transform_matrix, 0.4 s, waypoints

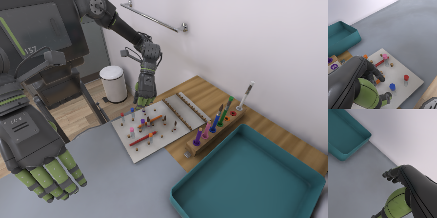R 524 -130 245, 0 0 -100, 100 0 0, 96, tips 15 -12 123, 21 106 124, 4 106 125, -13 107 122, -28 104 102. L 353 165 85, -20 -35 -92, -87 49 0, 14, tips 15 -26 124, 15 -67 125, 6 -43 74, -10 -40 66, -21 -39 60. Base. Camera 769 -98 570, -48 49 -73, 70 71 2
right matrix: 0.000 1.000 -0.002 0.524 1.000 0.000 -0.001 -0.130 -0.001 -0.002 -1.000 0.245; gripper: 0.096; thumb: 0.015 -0.012 0.123; index: 0.021 0.106 0.124; middle: 0.004 0.106 0.125; ring: -0.013 0.107 0.122; little: -0.028 0.104 0.102
left matrix: -0.448 -0.872 -0.197 0.353 -0.798 0.490 -0.350 0.165 0.402 0.000 -0.916 0.085; gripper: 0.014; thumb: 0.015 -0.026 0.124; index: 0.015 -0.067 0.125; middle: 0.006 -0.043 0.074; ring: -0.010 -0.040 0.066; little: -0.021 -0.039 0.060
base: 0.000 0.000 0.000

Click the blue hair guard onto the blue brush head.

right matrix: 0.000 1.000 -0.001 0.524 1.000 0.000 0.000 -0.131 0.000 -0.001 -1.000 0.245
left matrix: -0.448 -0.872 -0.196 0.346 -0.799 0.489 -0.350 0.151 0.401 -0.001 -0.916 0.063; gripper: 0.012; thumb: 0.015 -0.028 0.124; index: 0.015 -0.064 0.125; middle: 0.007 -0.043 0.074; ring: -0.010 -0.040 0.065
